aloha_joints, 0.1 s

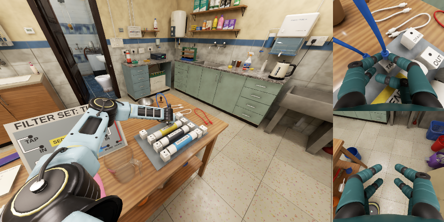R joints 47 62 -10 111 62 -96 114, 538 -380 312, 67 -1 -74, -1 -100 0, 26, tips 18 -21 131, 19 21 131, -19 21 131, -19 -20 131. L joints 91 55 -115 84 -136 51 -6, 644 416 55, 61 34 -72, 48 -88 -1, 7, tips 18 5 130, 19 -19 131, -19 -37 131, -19 -19 109. Torso joints 652. Base. Head 37 34. Camera 123 52 570, 66 50 -57, 60 -80 0
[1.595, 0.963, -2.002, 1.466, -2.372, 0.890, -0.111, 0.06, 0.018, 0.005, 0.130, 0.019, -0.019, 0.131, -0.019, -0.037, 0.131, -0.019, -0.019, 0.109, 0.819, 1.084, -0.178, 1.943, 1.082, -1.676, 1.985, 0.23, 0.018, -0.021, 0.131, 0.019, 0.021, 0.131, -0.019, 0.021, 0.131, -0.019, -0.020, 0.131, 0.652, 0.000, 0.000, 0.000, 0.644, 0.601]

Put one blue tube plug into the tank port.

[1.579, 0.954, -2.004, 1.450, -2.375, 0.876, -0.105, 0.00, 0.018, -0.018, 0.117, 0.019, 0.022, 0.105, -0.019, -0.037, 0.131, -0.019, -0.019, 0.109, 0.824, 1.080, -0.183, 1.939, 1.079, -1.677, 1.985, 0.23, 0.018, -0.021, 0.131, 0.019, 0.021, 0.131, -0.019, 0.020, 0.131, -0.019, -0.021, 0.131, 0.652, 0.000, 0.000, 0.000, 0.642, 0.602]
